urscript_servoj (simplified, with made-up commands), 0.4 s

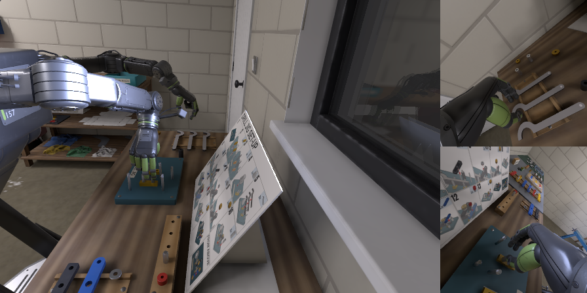R joints 99 4 -113 79 -88 105 -19, 483 -69 72, 0 0 -100, 0 -100 0, 16, tips 15 32 124, 23 63 125, 6 63 126, -10 40 66, -21 39 60. L joints 90 64 -90 97 68 -60 39, 559 344 124, 0 0 -100, -100 -1 0, 26, tips 15 -26 124, 24 -67 126, 6 -68 126, -10 -40 66, -21 -39 60. Torso joints 423. Base. Camera 638 -717 478, 7 90 -43, 100 -5 6
right: servoj([1.7307, 0.0668, -1.9776, 1.3755, -1.5349, 1.8297, -0.3304])
right: rq_move(213)
right: set_thumb([0.015, 0.032, 0.124])
right: set_index([0.023, 0.063, 0.125])
right: set_middle([0.006, 0.063, 0.126])
right: set_ring([-0.010, 0.040, 0.066])
right: set_little([-0.021, 0.039, 0.060])
left: servoj([1.5705, 1.1221, -1.5714, 1.6905, 1.1801, -1.0437, 0.6817])
left: rq_move(186)
left: set_thumb([0.015, -0.026, 0.124])
left: set_index([0.024, -0.067, 0.126])
left: set_middle([0.006, -0.068, 0.126])
left: set_ring([-0.010, -0.040, 0.066])
left: set_little([-0.021, -0.039, 0.060])
set_torso([0.423])
set_base([0.000, 0.000, 0.0000])

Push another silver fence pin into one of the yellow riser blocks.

right: servoj([1.7230, 0.0620, -1.9839, 1.3647, -1.5367, 1.8282, -0.3371])
right: rq_move(197)
right: set_thumb([0.016, 0.026, 0.125])
right: set_index([0.023, 0.065, 0.125])
right: set_middle([0.006, 0.065, 0.126])
right: set_ring([-0.010, 0.040, 0.065])
right: set_little([-0.021, 0.039, 0.059])
left: servoj([1.5706, 1.1191, -1.5714, 1.6864, 1.1810, -1.0441, 0.6802])
left: rq_move(185)
left: set_middle([0.007, -0.068, 0.126])
set_base([0.000, 0.000, -0.0002])
